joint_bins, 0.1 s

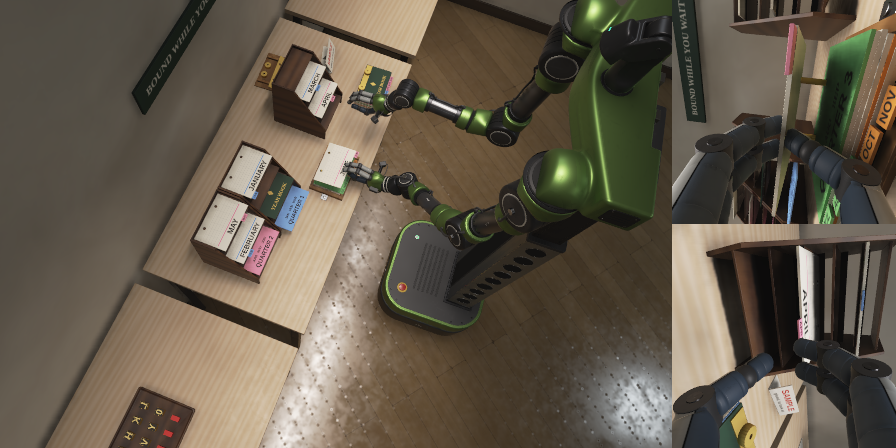R joints 6 -4 92 2 -64 -5, 607 -264 135, 90 -3 -43, 43 -1 90, 18, tips 0 -18 145, 12 17 146, -12 17 147. L joints -45 5 52 -75 -35 100, 547 -27 77, 100 -4 8, 8 -1 -100, 0, tips 0 8 144, 12 -6 147, -12 -7 146. Torso joints 816. Base. Camera 434 808 1723, 5 -35 -94, -94 -32 7

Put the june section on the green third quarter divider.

128 128 128 128 128 128 36 128 128 128 128 128 128 128 128 128 128 128 128 128 128 128 0 128 128 128 128 128 128 128 128 128 128 128 128 128
